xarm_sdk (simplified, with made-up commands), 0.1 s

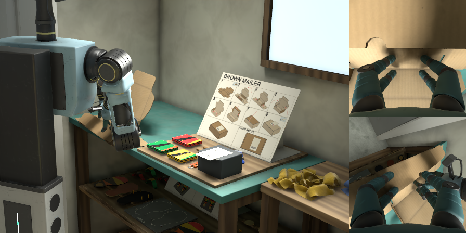R 493 34 920, 49 44 -75, 56 50 66, 55, tips 18 -35 131, 19 36 131, -19 36 131, -19 -29 130. L 633 65 874, 26 -20 -94, 61 79 0, 49, tips 18 33 131, 19 -32 131, -19 -33 131, -19 33 131. Base. Camera -1336 -968 1561, 90 34 -28, 35 -94 2
right.set_servo_cartesian([493.4, 34.2, 919.6, 138.6, 0.0, 131.6])
right.set_gripper_position(417)
right.move_thumb(18.4, -35.3, 131.2)
right.move_index(18.6, 35.7, 131.2)
right.move_middle(-18.6, 35.7, 131.0)
right.move_ring(-18.6, -28.5, 130.4)
left.set_servo_cartesian([633.0, 64.5, 874.0, -179.9, 19.4, 142.3])
left.set_gripper_position(372)
left.move_thumb(18.5, 33.1, 130.9)
left.move_index(18.6, -32.1, 130.9)
left.move_middle(-18.6, -33.0, 131.2)
left.move_ring(-18.6, 33.0, 131.2)
base.move(0.0, 0.0, 0.0)

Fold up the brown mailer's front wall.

right.set_servo_cartesian([497.6, 30.1, 912.3, 138.9, -0.1, 131.6])
right.set_gripper_position(416)
right.move_thumb(18.4, -35.1, 131.2)
right.move_index(18.6, 35.9, 131.2)
right.move_middle(-18.6, 35.8, 131.0)
right.move_ring(-18.6, -61.5, 129.2)
left.set_servo_cartesian([632.8, 65.7, 860.5, -179.9, 19.4, 142.5])
left.set_gripper_position(557)
left.move_thumb(19.3, 39.0, 131.2)
left.move_index(18.6, -49.9, 131.8)
left.move_middle(-18.6, -33.3, 131.6)
left.move_ring(-18.6, 33.4, 131.6)
base.move(0.0, -0.1, 0.0)
